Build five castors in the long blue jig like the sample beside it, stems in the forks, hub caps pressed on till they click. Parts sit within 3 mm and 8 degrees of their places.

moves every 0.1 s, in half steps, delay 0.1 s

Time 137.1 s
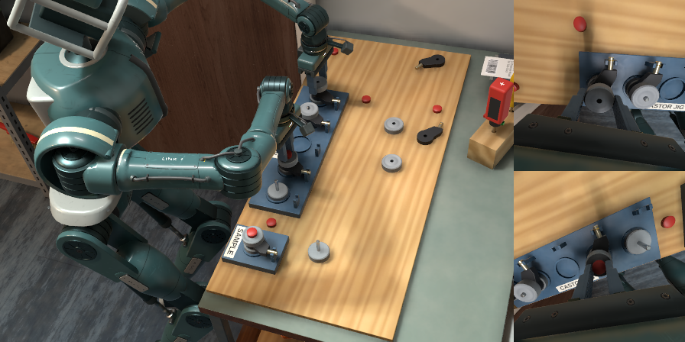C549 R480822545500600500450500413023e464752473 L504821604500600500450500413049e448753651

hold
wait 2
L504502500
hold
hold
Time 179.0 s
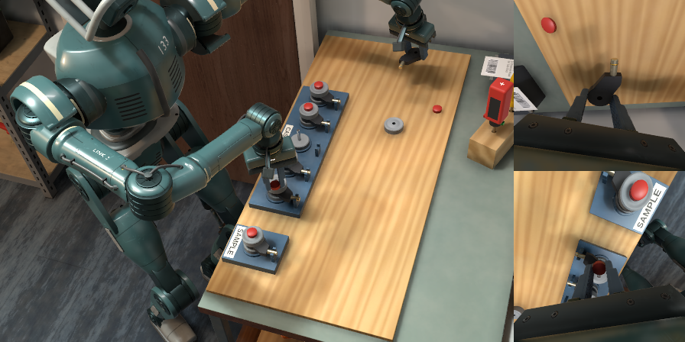C549 R474816518500600500403500475023e421751464 L569816620517596521421501561040e497746646

R503500507 L386494415499422503500
L385498413501420502500
L385500413501420502500
L385502412499418503500
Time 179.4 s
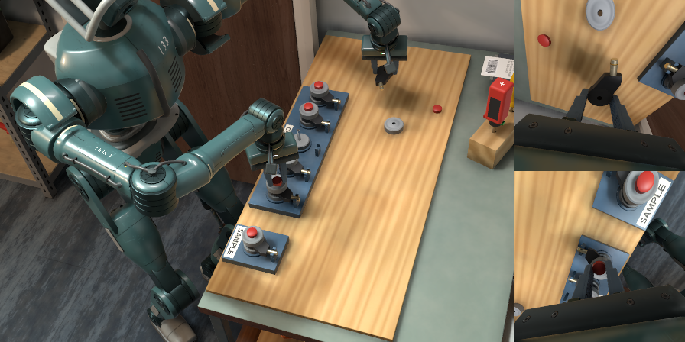C549 R475816520500600500403500474023e423751466 L546814603504596526400501509040e497746646

L385504413499420503500
L386502411499422503500e525498471
L386502411499426503500e526498467
L386502411499430503500e529498463
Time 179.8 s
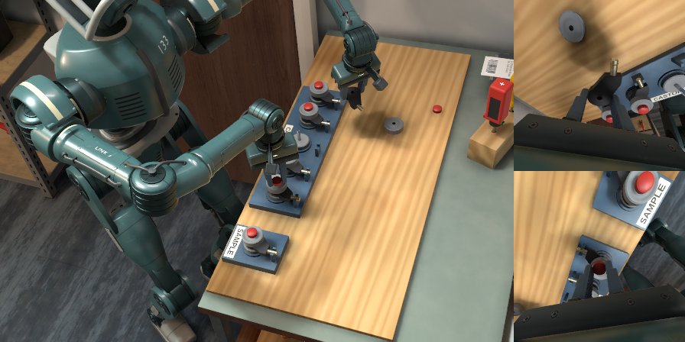C549 R475816520500600500403500474023e423751466 L523814585489597523411501455040e501747641

L389504412499436503500
L401502420499448503500
L414502432499460503500
L436500450499472503500
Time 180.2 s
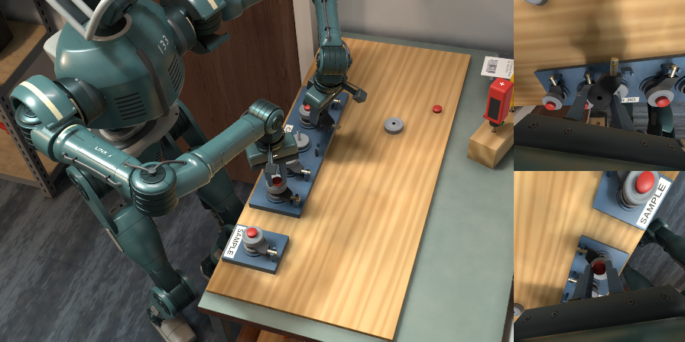C549 R475816520500600500403500474023e423751466 L502815568481597517437501422040e507747633

L457500467499484503500
L478502483
L491502493500498500500
L499500498
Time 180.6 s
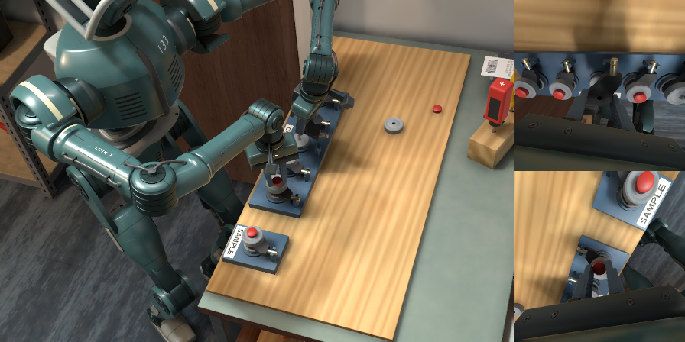C549 R475816520500600500403500474023e423751466 L494815561478597514445500416040e510748627

hold
R501502502 L499500503
R498504511 L490504508
R496506523 L483506513
R494508528 L480510514
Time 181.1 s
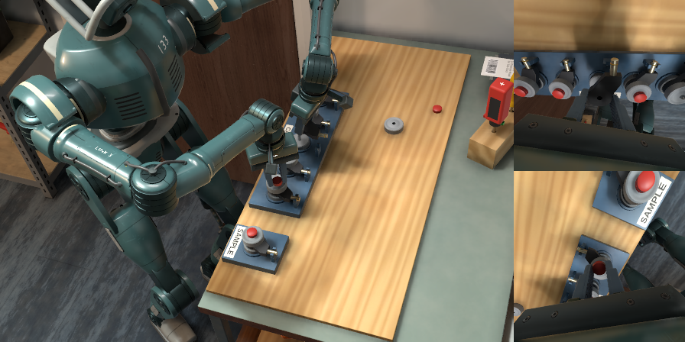C549 R475816520500600500403500474023e423751466 L493815562479597514445500416040e510748628

R494512524 L482512514
R497512514 L488512509
R500512506 L495512504
R501512502 L500512500
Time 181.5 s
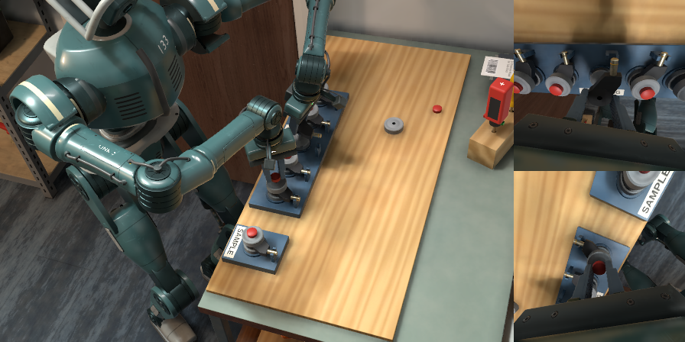C549 R474818525500600500403500474023e425752469 L490817565479597514445500416040e509749629

R500514500 L500512500
R500514500 L500512500
R500512500 L500512500
R500512500
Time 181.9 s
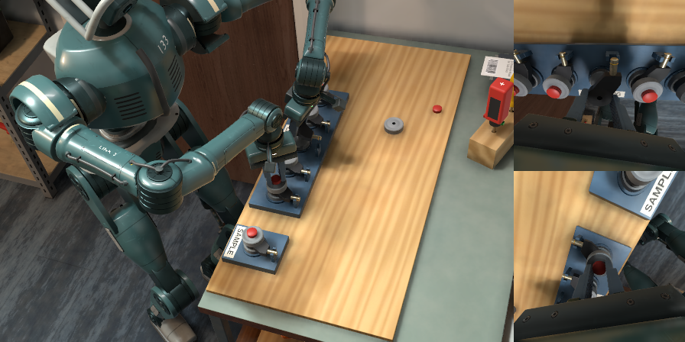C549 R474821525500600500403500474023e425754469 L490819565479597514445500416040e509749629

R500518500 L498512501
R500524500
R499528498
hold
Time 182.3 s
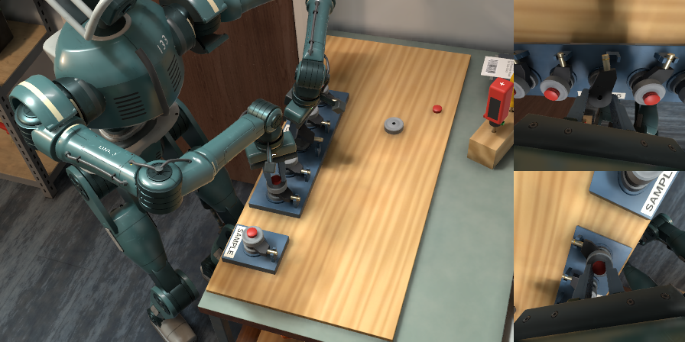C549 R474821525500600500403500474023e425754469 L489821565479597514445500416038e509750629

hold
hold
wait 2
L504500499
hold
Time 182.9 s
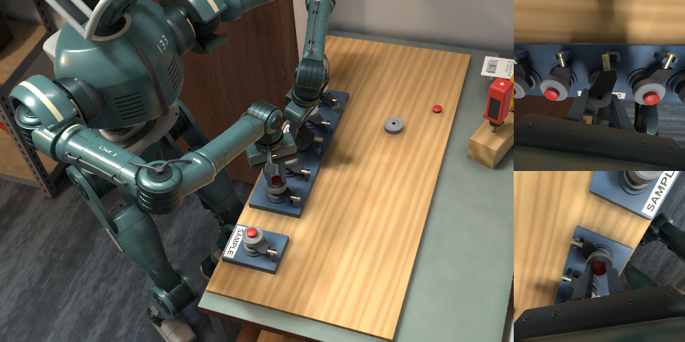C549 R474822525501600500403501474023e425754469 L489821565479597514445500416038e509750629

hold
hold
L502514499
L502528499
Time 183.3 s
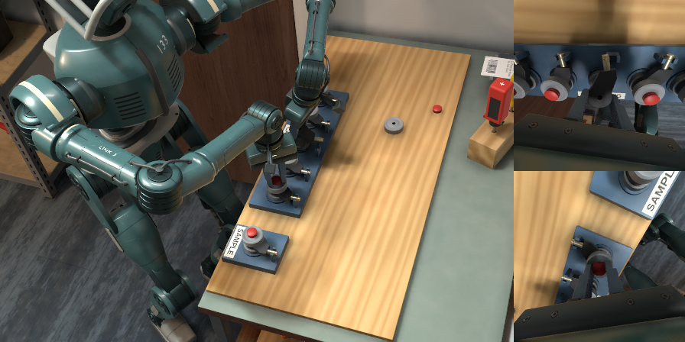C549 R474822525501600500403501474023e425754469 L490821565479597514445500416038e509750629

R500514500 L503536501e504502494
R500506500 L503542501
R498502501 L501528502
R500502500500500500514 L501518502501500502516
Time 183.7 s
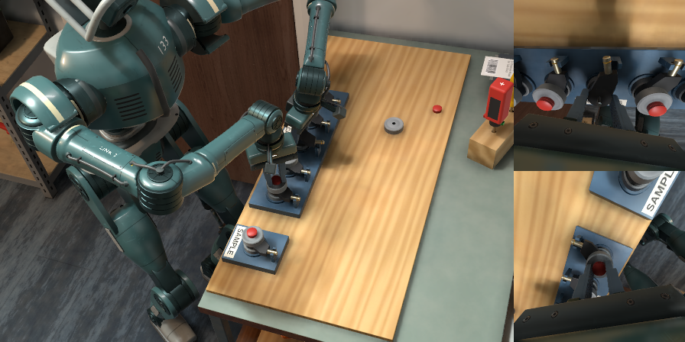C549 R474822525500600500403500474023e425755469 L490827564479597514445500416039e510750628

R500502500
R500500500
hold
R499496498 L498496501
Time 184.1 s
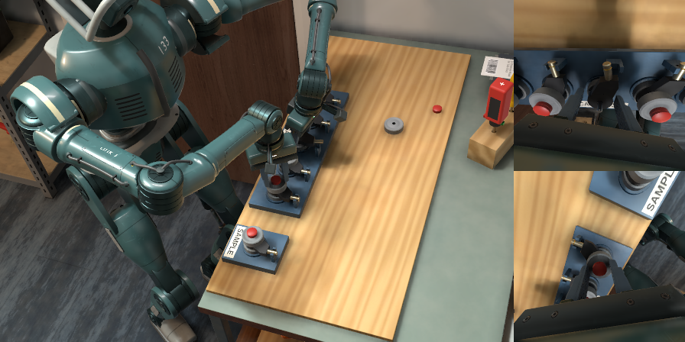C549 R474822525500600500403500474037e425755469 L490829565479597514445500416055e510751627

R499478498 L500474500
R494462496 L509452501500500500508
R472464478 L536442505497500497500
R447478458 L569448512496498495500
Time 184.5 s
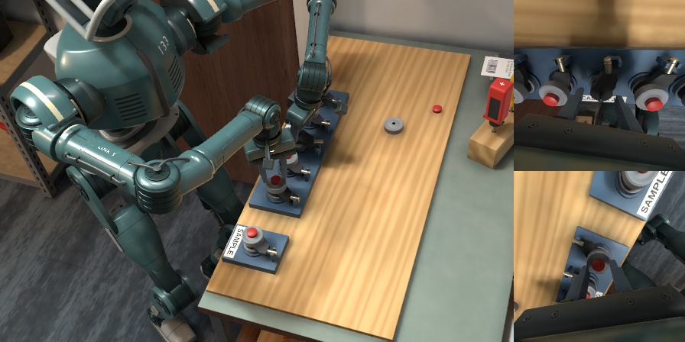C549 R473817524500600500403500474037e425752468 L491822565479597514445500416060e509750629

R422490438 L603464518495498491500
R407496426 L626482522493498488500
R409500430 L636496525492496486500
R421502438 L640504525492496484500
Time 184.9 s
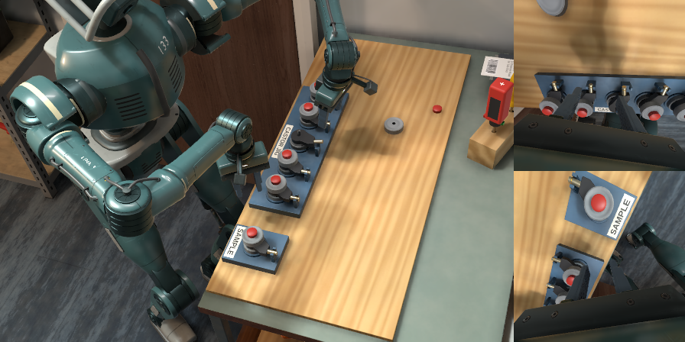C549 R456815511501600500403501474037e413749454 L514815569485599509446499416063e505747635

R442502454 L640516525492496484500
R460502468 L633528524492496484500
R482502486 L613542521492498486500e512502482
R494500496 L590552517496498489500
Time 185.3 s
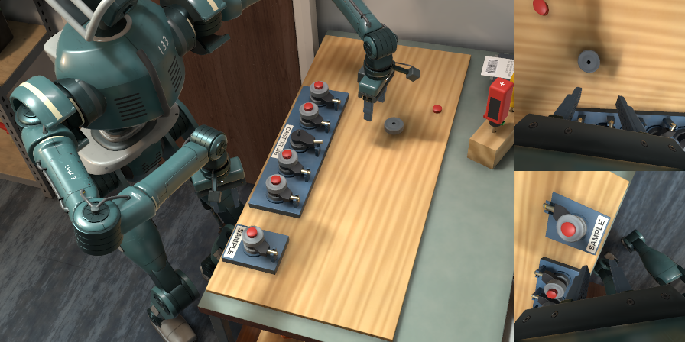C549 R445815502501600500403501474037e399749444 L541819574495600502449500414063e505747636

R500500500 L555552509497498493500
L523546504498500494500
L506528500
hold
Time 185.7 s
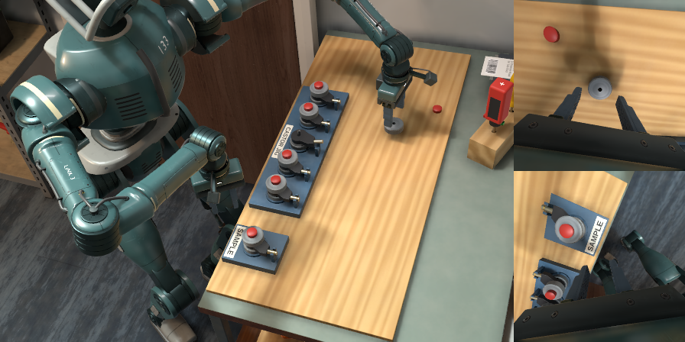C549 R445815502500600500403500474037e399748444 L551828576500600500450500414063e507749632

hold
hold
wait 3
L498500501
hold
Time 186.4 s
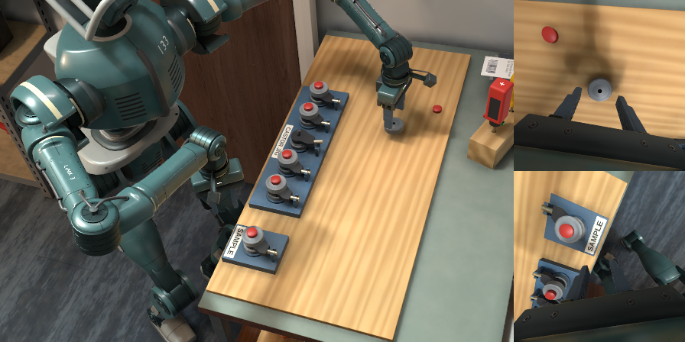C549 R445815502500600500403500474037e399748444 L551829576500600500450500414063e507749632

hold
hold
L501518497
L501534497
R502502499 L500540500
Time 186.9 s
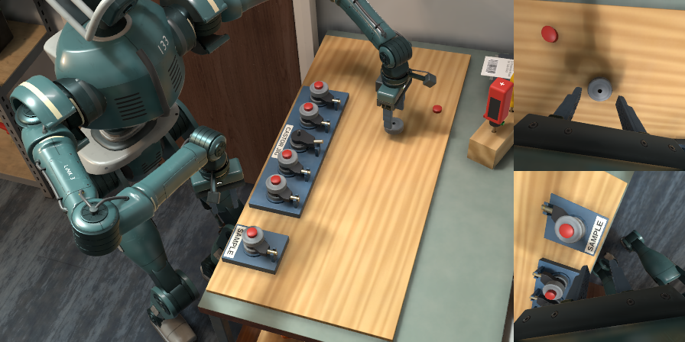C549 R445815502500600500403500474037e399748444 L551830576500600500450500413063e508749631

L500534500
L500524500
L500514500500500500460
L500506500500500500460
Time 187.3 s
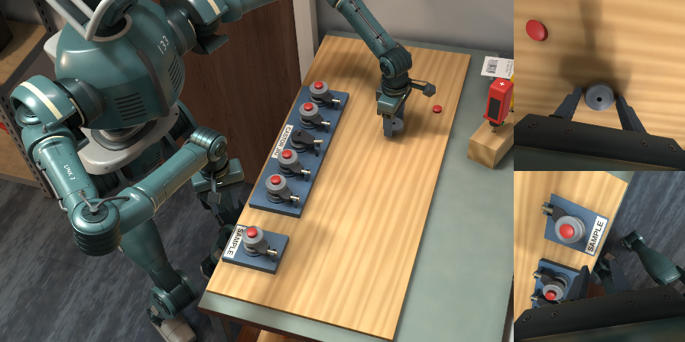C549 R445815502500600500403500474037e399749444 L552837576500600500450500413063e509751629

L500502500500500500460
L500500500500500500460
L500500500500500500490
L500500500500500500490
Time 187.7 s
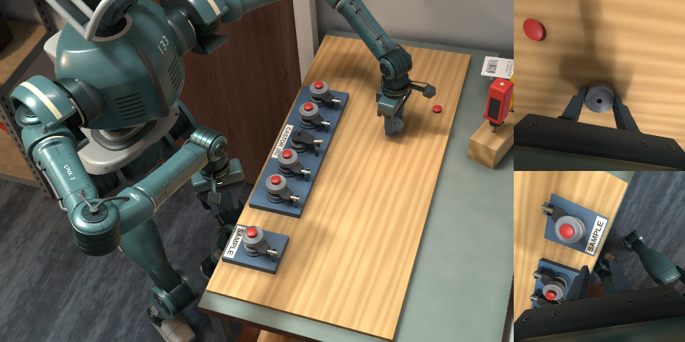C549 R445815502500600500403500474037e399749444 L552838576500600500450500413047e509752629

L500496500500500500490
L497476499
L492452497
L476436494
L454430488
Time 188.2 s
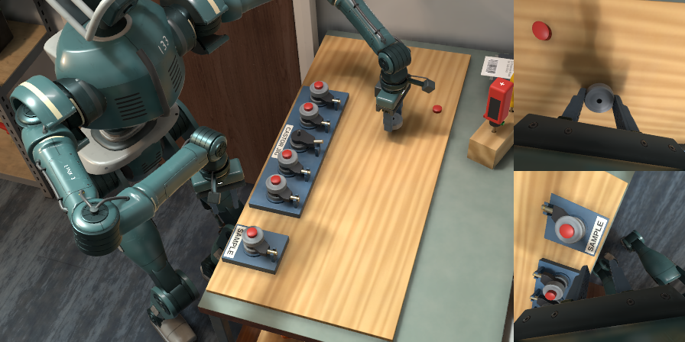C549 R445815502500600500403500474037e399749444 L550831576500600500450500414047e508750631

L424436480
L400448474
L386462471
L379474469
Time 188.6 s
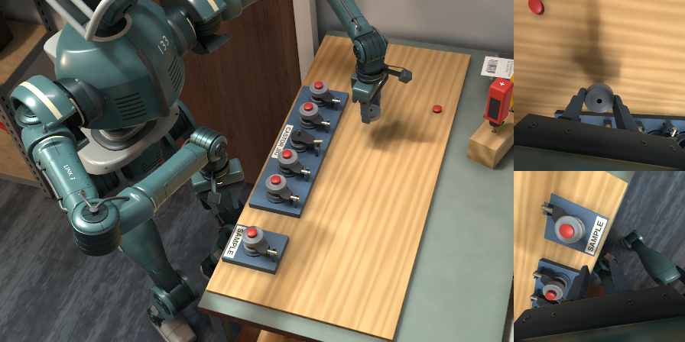C549 R445815502500600500403500474037e399749444 L533819571501600500450500414047e504747637

L376486468
L379492469
L390496471e515496483
L407498476
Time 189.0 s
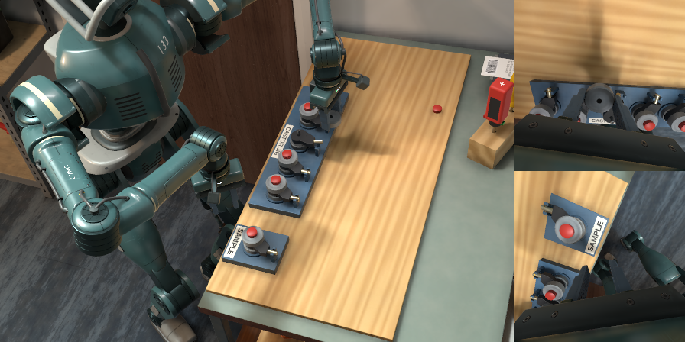C549 R445815502500600500403500474037e399749444 L508816565501600500450501414047e503747638

L433500483
R500500500 L455502489
L478500493
hold
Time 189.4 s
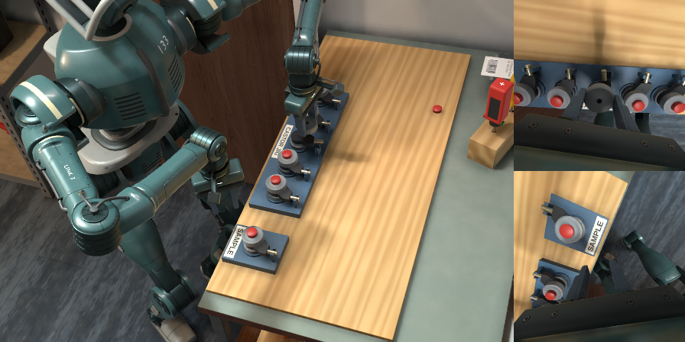C549 R445815502500600500403500474037e399748444 L495816561500600500450500414047e506747634

L498500501
hold
hold
L491504505
L481506512
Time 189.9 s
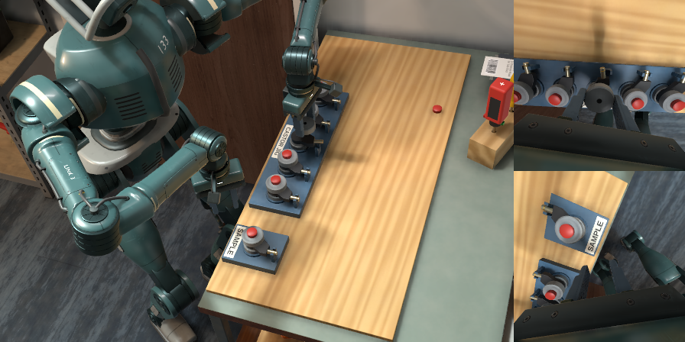C549 R445815502500600500403500474037e399748444 L495816561500600500450500414047e506747634

L475508514
L479510512
L488512507
L495514504
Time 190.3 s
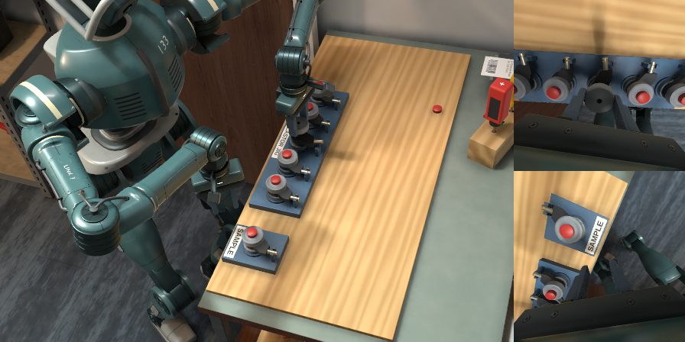C549 R445815502500600500403500474037e399748444 L490818564500600500450500414047e505748635

L498512501
L500512500
L502512499
L500512500
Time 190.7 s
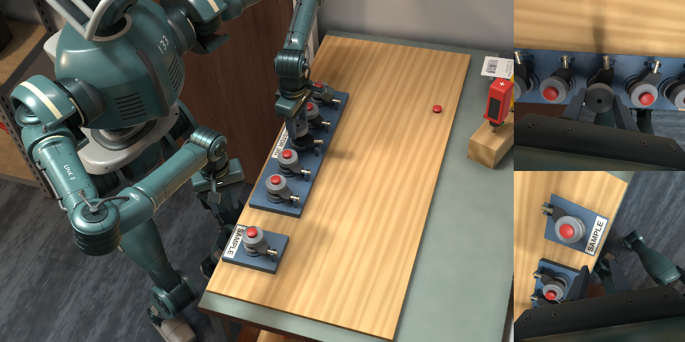C549 R445815502500600500403500474037e399748444 L490820564500600500450500414047e505748635

hold
L500502500
hold
hold
L500510500
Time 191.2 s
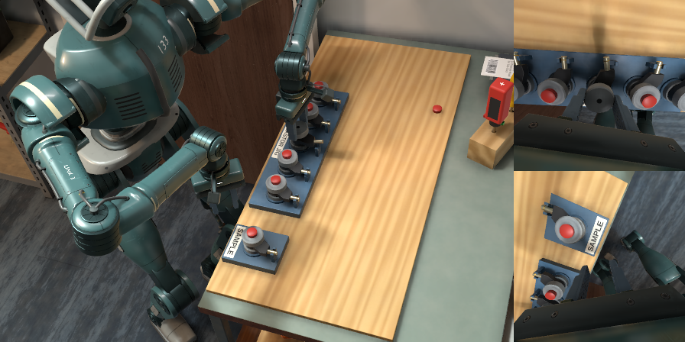C549 R445815502500600500403500474037e399748444 L490822564500600500450500414047e506749635

L500522500
L500522500
L498514501500500500516
L500512500
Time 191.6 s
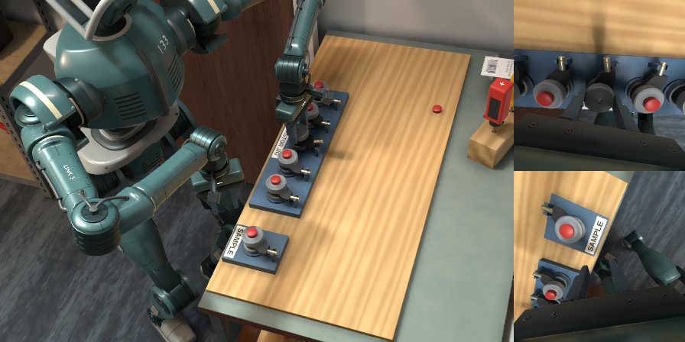C549 R445815502500600500403500474037e399748444 L490824564501600500450501414048e506750634

hold
hold
L498496501
L500476500
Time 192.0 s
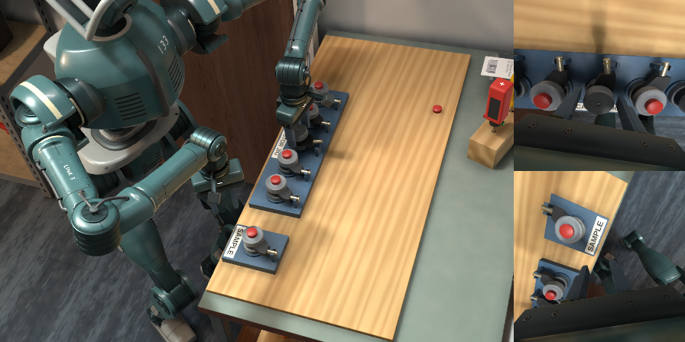C549 R445815502500600500403500474037e399748444 L490826564500600500450500414063e506750634

L504456500500500500474
L519452505
L538462511500498500500
L572480520500494500500
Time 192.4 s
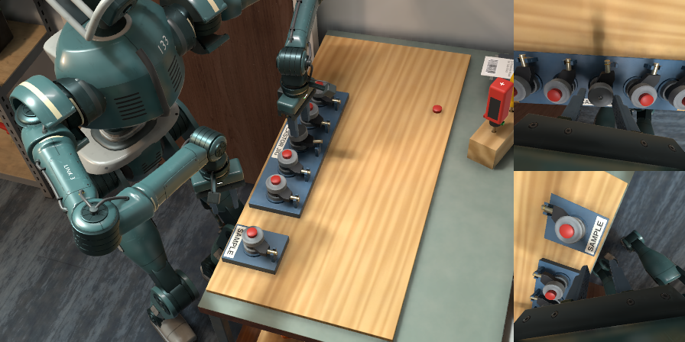C549 R445815502500600500403500474037e399748444 L493818565500600500450500414044e505748636

L600492526500492500500
L618498529500492500500
L626500531500490500500
L626502533500490500500
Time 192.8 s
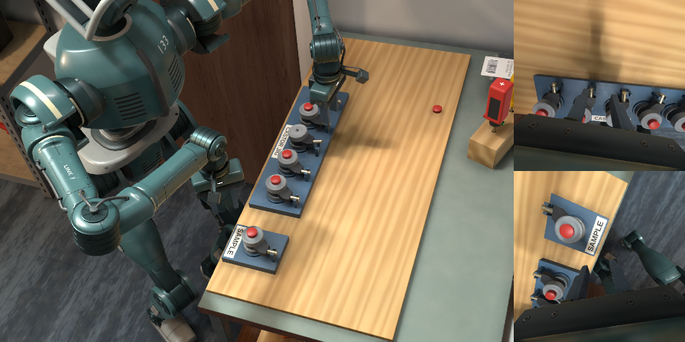C549 R445815502500600500403500474037e399748444 L514816570500600500455500411037e500747642

L626502533500490500500
L626500533502488499500
L628500532501488497500
L628504532501488497500e527500464
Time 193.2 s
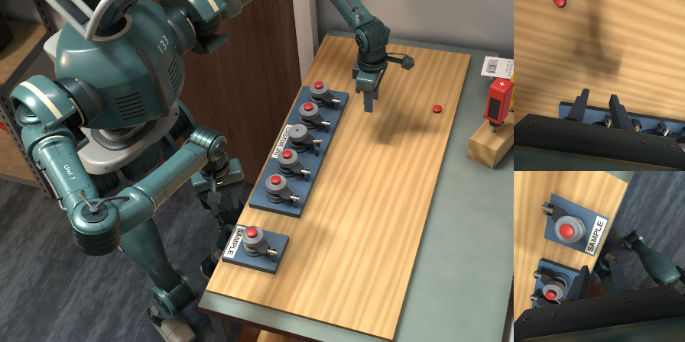C549 R445815502500600500403500474037e399748444 L540816578499600500462500407037e502747641

L628508532501488497500e531500454
L626514533501490497500e535502441
L619524531502490499500
L600536526502492499500
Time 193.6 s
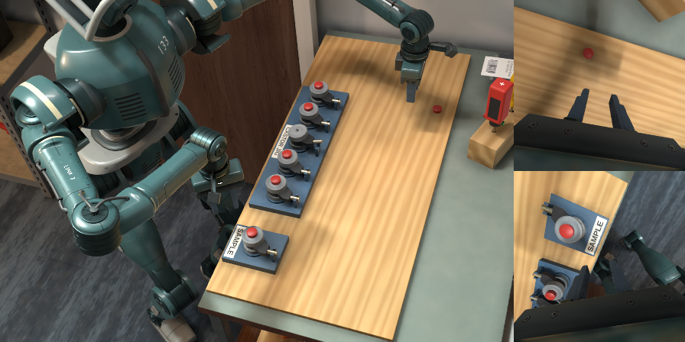C549 R445815502500600500403500474037e399749444 L567818585499600500470500405037e508747631

L576546518501494497500
L547546510
L523540504
L506526500
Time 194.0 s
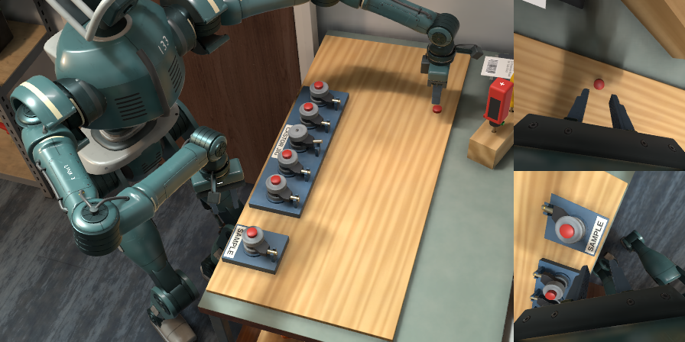C549 R445815502500600500403500474037e399749444 L581827589500600500474500404037e514752617

hold
hold
hold
L502518499
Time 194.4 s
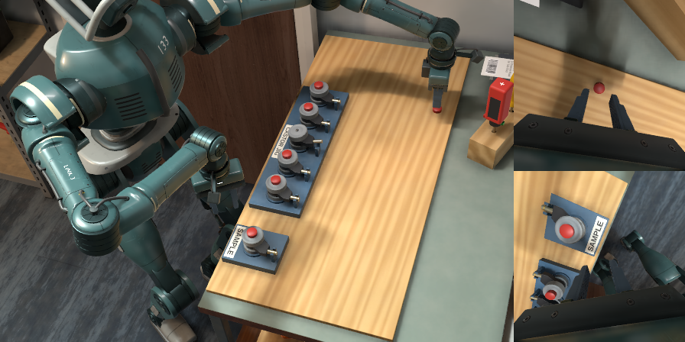C549 R445815502500600500403500474037e399749444 L581829589500600500474500404037e514753615

L503536501
L500540500
L500530500
L498520501
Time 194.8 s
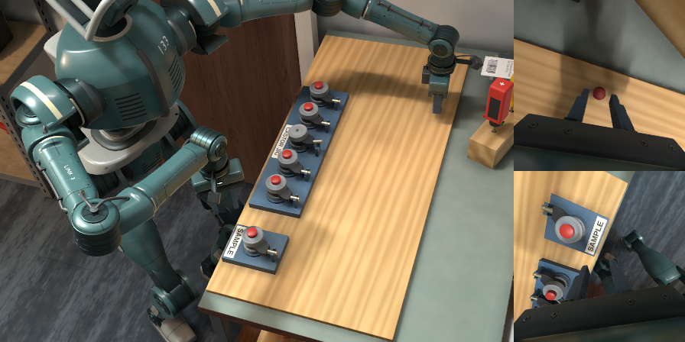C549 R445815502500600500403500474037e399749444 L581835589500600500474500404037e514756613

L500512500500500500463
L500506500
hold
hold
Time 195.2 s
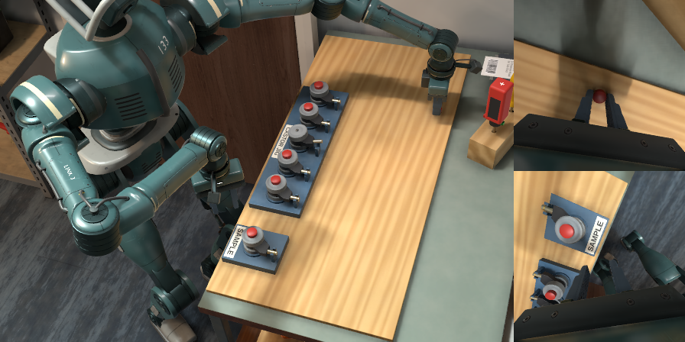C549 R445815502500600500403500474037e399749444 L581837589500600500474500404023e514758612

L500496500
L498474501
L493450498
L474434493
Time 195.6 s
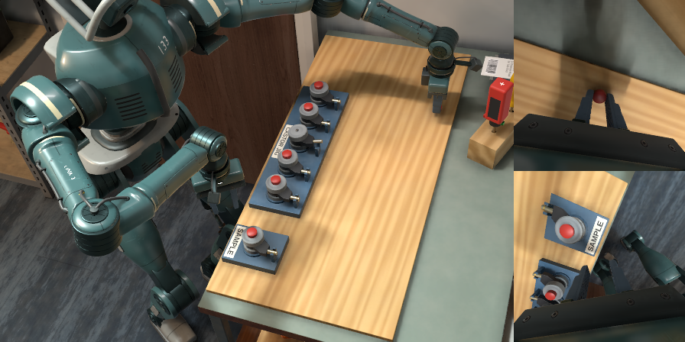C549 R445815502500600500403500474037e399749444 L581834589500600500474500404023e514757613

L451430485e480454565
L420438477
L396450469499498503500
L379466465
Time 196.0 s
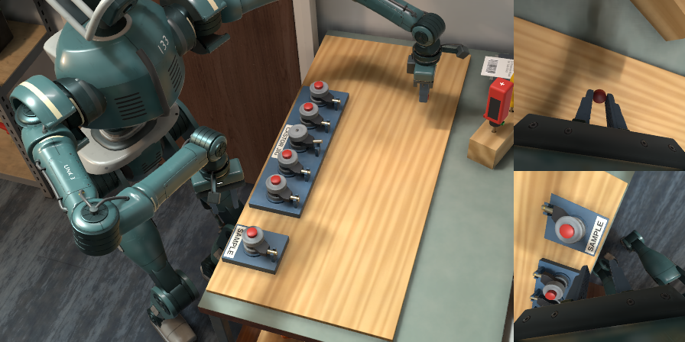C549 R445815502500600500403500474037e399748444 L568820585501600500474501404023e510748626

L374478463
L371486460
L371492460
L369496460
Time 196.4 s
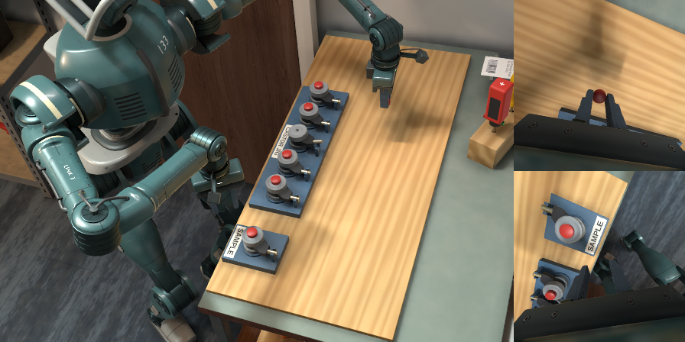C549 R445815502500600500403500474037e399748444 L543816577501600500474500403023e504746638

L369500460
L372502462
L374502463
L386500467
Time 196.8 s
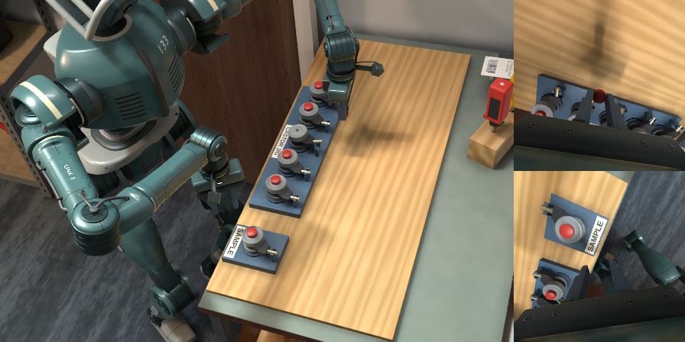C549 R445815502500600500403500474037e399748444 L516815569501600500474501403023e501747641

L405500470
L429500478498500501500e516500479
L452500486e511496485
L476500492
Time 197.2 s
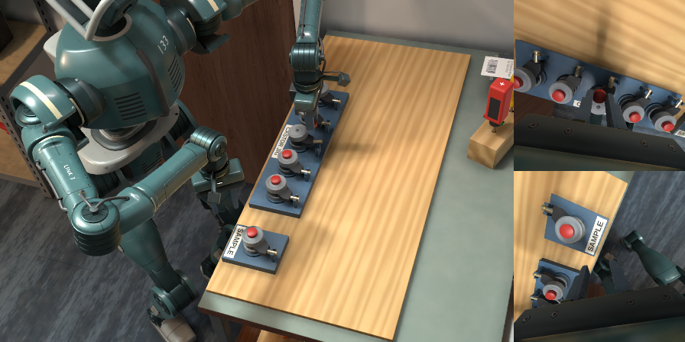C549 R445815502500600500403500474037e399748444 L498815563500600500474500403023e504747637

hold
L500500500
hold
L498500501
L489504504
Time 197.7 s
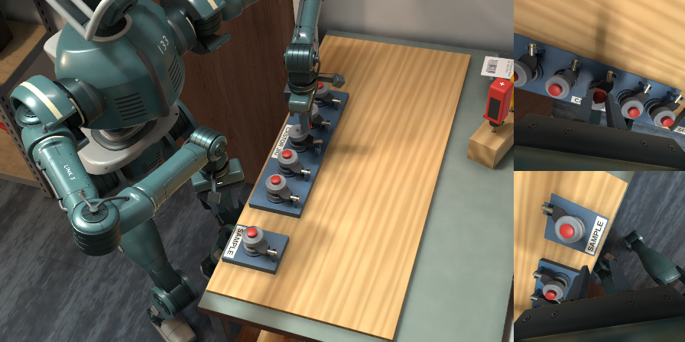C549 R445815502500600500403500474037e399748444 L496815563500600500474500403023e505747636

L479506506
L473508508
L477510507
L485512506
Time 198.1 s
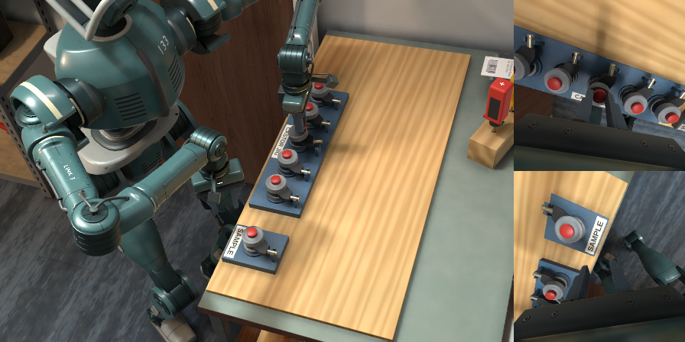C549 R445815502500600500403500474037e399748444 L491817564500600500474500403023e505747636

L494514502
L498514501
L500512500
L498512501
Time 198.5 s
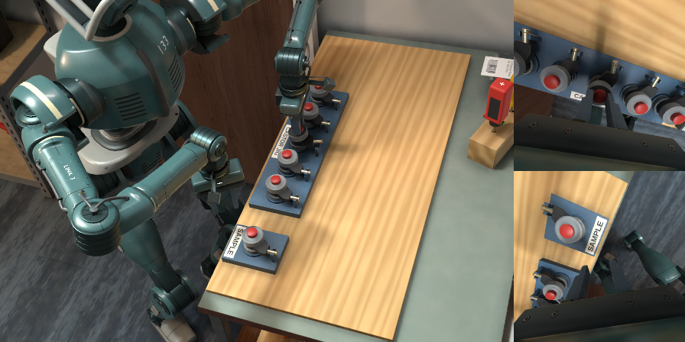C549 R445815502500600500403500474037e399748444 L490819564501600500474500403023e505748636

L498518501
L497522503
L495526504
L495528504
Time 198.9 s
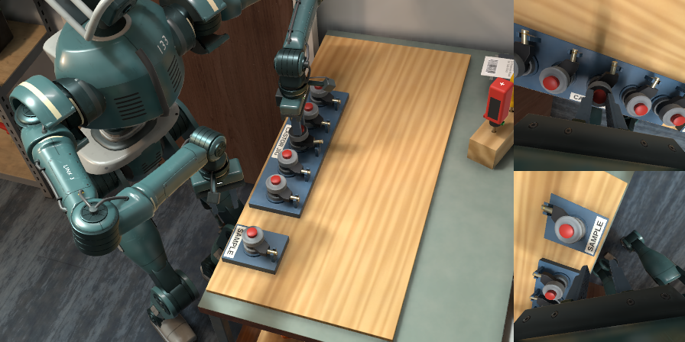C549 R445815502500600500403500474037e399748444 L491820564502600499474500403023e505748636

L497530503
L497526503
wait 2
L498514505
L498506505
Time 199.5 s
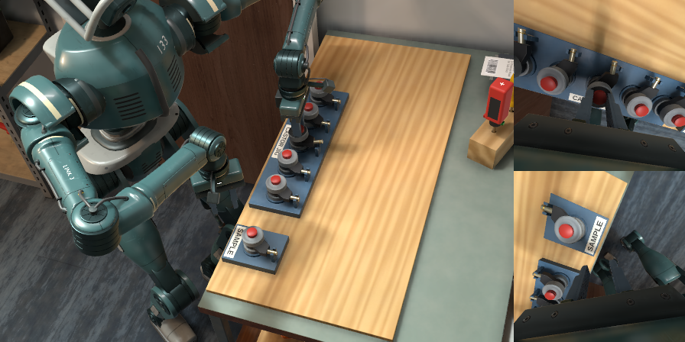C549 R445815502500600500403500474037e399749444 L490821564502600499474499403023e505749636

L498502505
L497500503503500501510
L498500501503500501508
hold
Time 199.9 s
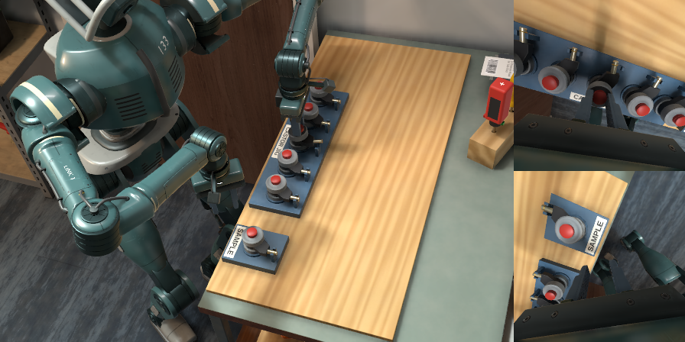C549 R445815502500600500403500474037e399749444 L490820564500600500474500403028e505749636

L502500499500500500500
L503498501
L501488502
L500476500
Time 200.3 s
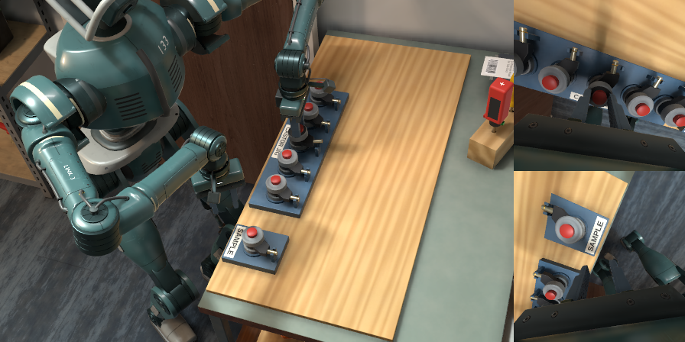C549 R445815502500600500403500474037e399748444 L490820564500600500474500403031e505749636

L500482500
hold
L500500500
L500500500500500500484
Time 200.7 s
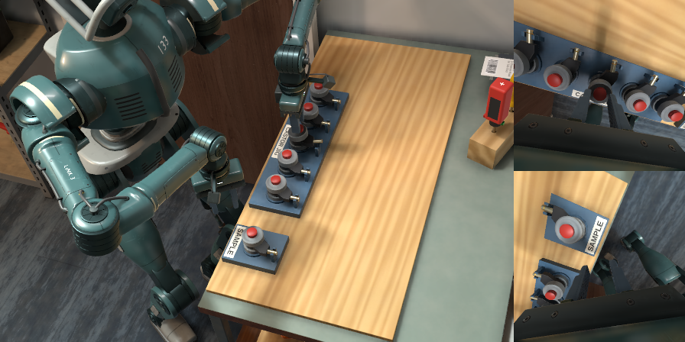C549 R445815502500600500403500474037e399748444 L490817564500600500474500403031e505748637

hold
hold
hold
L497500499500500500485
